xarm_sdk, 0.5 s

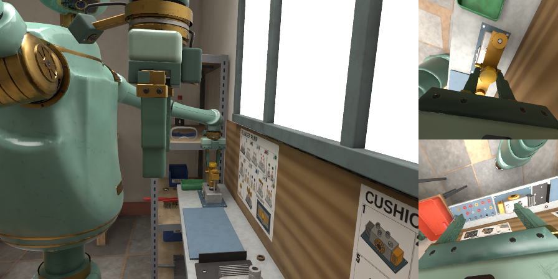R 276 -401 414, 0 0 -100, 0 100 0, 110. L 454 535 164, 0 0 -100, 99 13 0, 36. Base. Camera 299 -715 480, 11 98 -16, 99 -10 3
right.set_servo_cartesian([276.2, -401.2, 414.5, -180.0, 0.0, 180.0])
right.set_gripper_position(850)
left.set_servo_cartesian([454.4, 535.3, 164.2, 179.7, -0.2, 97.7])
left.set_gripper_position(280)
base.move(0.0, 0.0, 0.0)

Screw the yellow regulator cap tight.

right.set_servo_cartesian([276.4, -401.3, 414.3, -180.0, 0.0, 180.0])
left.set_servo_cartesian([454.1, 534.6, 163.7, 179.7, -0.8, 39.8])
left.set_gripper_position(0)
base.move(0.0, -0.1, 0.0)
